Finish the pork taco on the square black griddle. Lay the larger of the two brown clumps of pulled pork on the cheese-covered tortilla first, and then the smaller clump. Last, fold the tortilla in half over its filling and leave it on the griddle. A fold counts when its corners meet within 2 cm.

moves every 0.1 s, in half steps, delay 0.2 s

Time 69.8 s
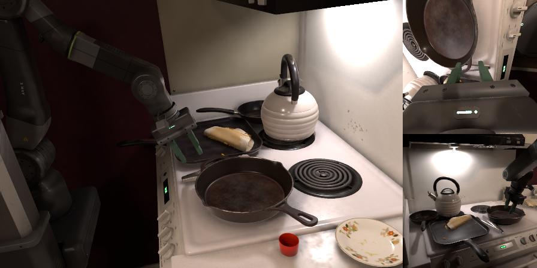C526 R481612440536593504408537489040e389498449

R498512458
R498506480
hold
hold
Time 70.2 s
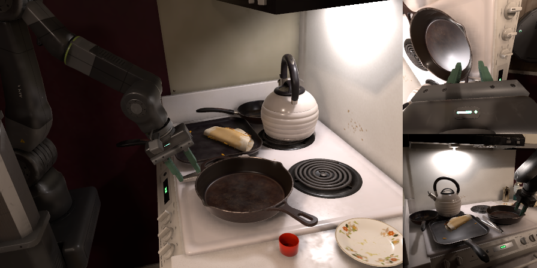C526 R480616425537593505408537490043e393499445

hold
hold
hold
hold
hold
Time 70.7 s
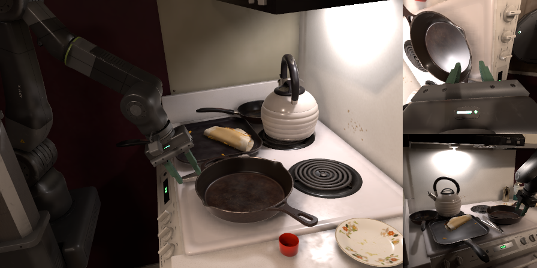C526 R480616425537593504408537490043e393499445

R497498503
R496498505
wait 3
R499510502
R504524501
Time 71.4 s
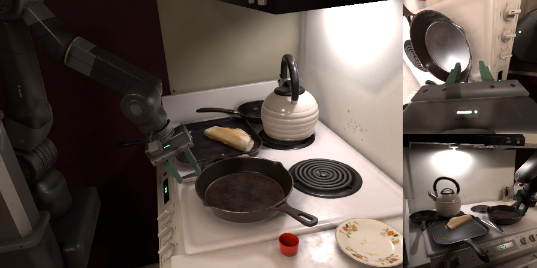C526 R480616425537593504408537490043e393499445

R508536502
R510544503499500502500
R510544503
R512540502
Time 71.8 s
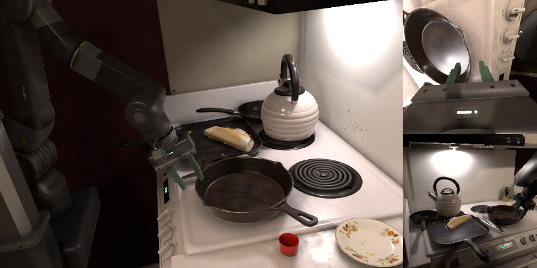C526 R482624425536593504407537490043e400501444

R510534503
R507526504
R503512503
hold
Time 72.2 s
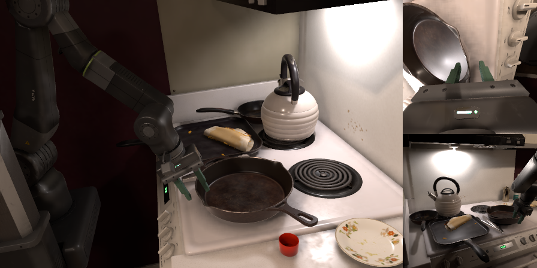C526 R484631426536593504407536490043e408504444

hold
R498498501498500499460
R498498501498500499460
R498498501500500500460
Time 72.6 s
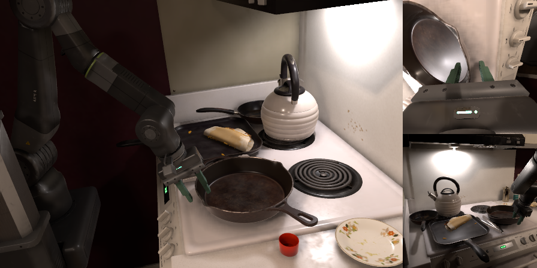C526 R485632426536593504407536490043e409505444

hold
R498500499500500500472
R496500501500500500500
R496502501
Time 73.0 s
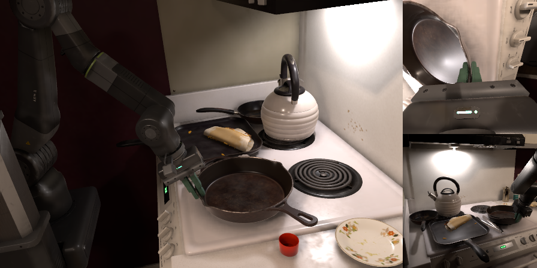C526 R485631426536593504407536490004e409504444

hold
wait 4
R509500505
R524498511
R549496517
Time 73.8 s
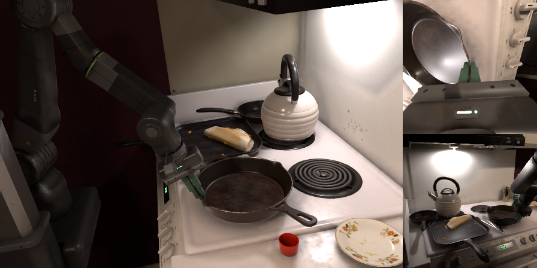C526 R485632426535594504407535489004e409505444

R565496522
R576496525501498496500
R582494527
R584496525
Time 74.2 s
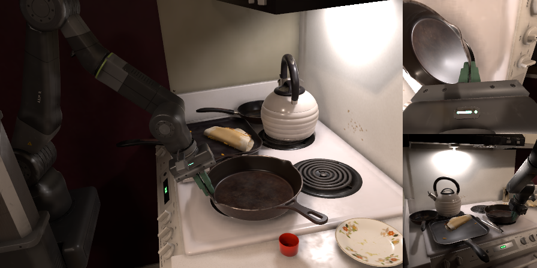C526 R494632428535594503407535491004e414507445

R584496527
R581494529
R579494530
R580494532
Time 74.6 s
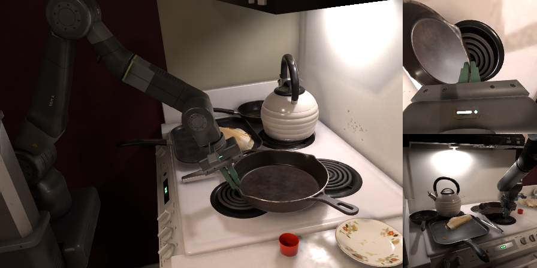C526 R512632433535594503407535491004e425513448

R578494534
R577494536502498494500
R575496535
R570496532
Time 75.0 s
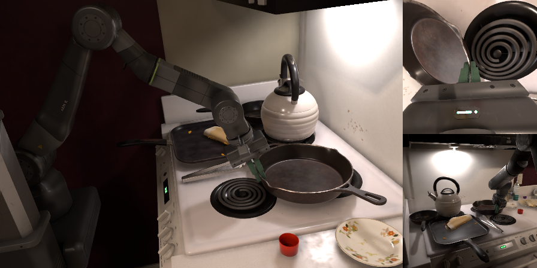C526 R530632440535594503407535491004e436521451

R561498527
R546500520
R531502514502498494530
R517502507
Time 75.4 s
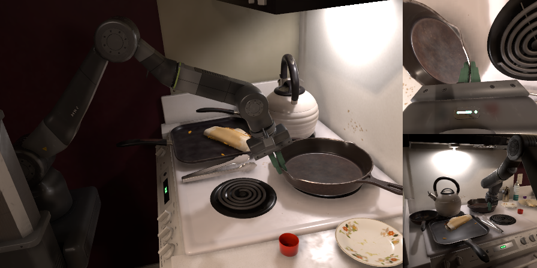C526 R546631446535594503407535491004e445530454

hold
hold
hold
hold
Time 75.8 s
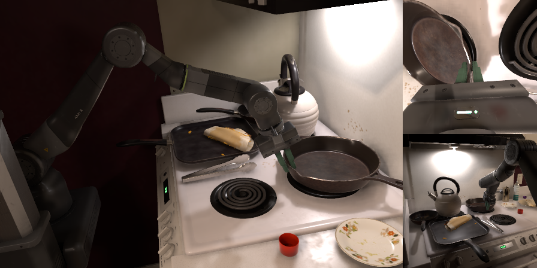C526 R550632448536593504407536490033e447533455

hold
hold
hold
R492482500
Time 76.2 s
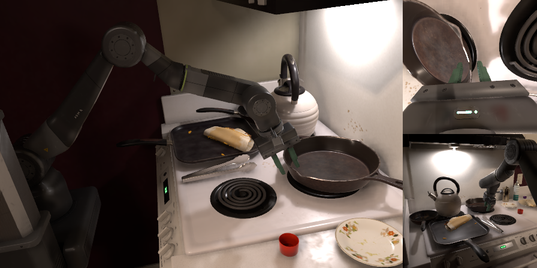C526 R550632448537593504408537490034e447533455

R484460499500500500504
R473434498
R467418498500500500519
R469408499
R473410498499500502509
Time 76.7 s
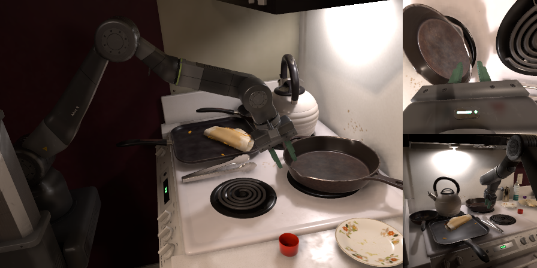C526 R547624448537593504408538490034e442528454

R480428498
R485452500
R491476502
R498490501
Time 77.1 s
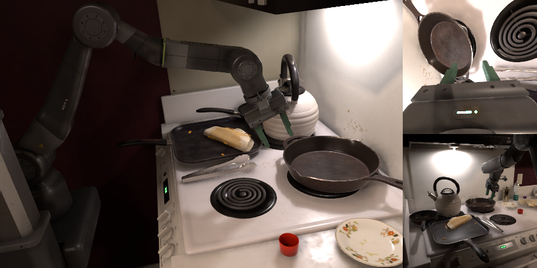C526 R542605447537593504408537490060e433519453

hold
hold
hold
hold
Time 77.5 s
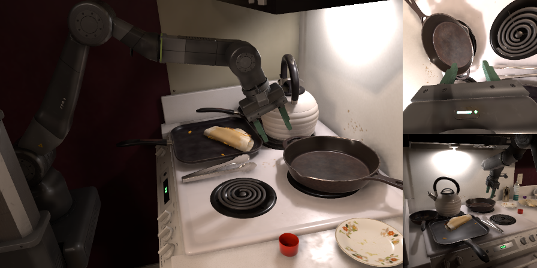C526 R541602447537593504408537490060e432518453

hold
hold
hold
hold
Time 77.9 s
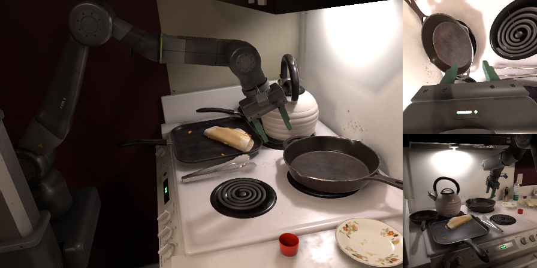C526 R541602447537593504408537490060e432518453

hold
hold
hold
hold
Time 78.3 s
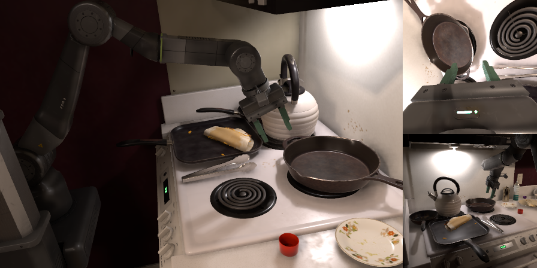C526 R541602447537593504408537490060e432518453

done
